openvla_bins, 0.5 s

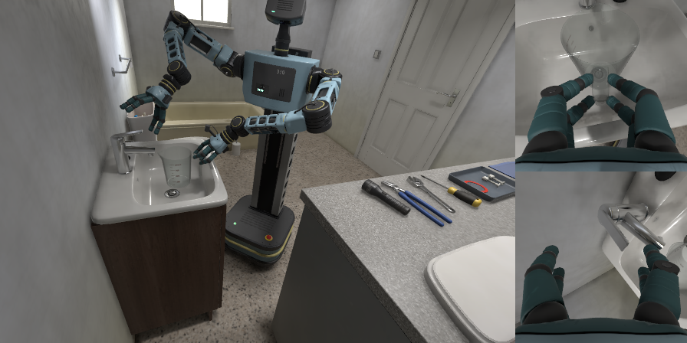R -411 -185 851, -55 81 -18, 33 41 85, 112, tips 19 -66 131, 19 66 131, -19 66 131, -19 -66 131. L -246 -60 1013, -81 55 19, -17 -54 83, 16, tips 19 15 131, 19 -17 131, -19 -17 131, -19 15 131. Camera 695, 11 -84 -54

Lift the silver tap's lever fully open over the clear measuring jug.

127 135 132 128 128 128 255 128 128 128 128 128 128 128 128 128 128 128 128 127 135 133 128 128 128 2 128 128 128 128 128 128 128 128 128 128 128 128
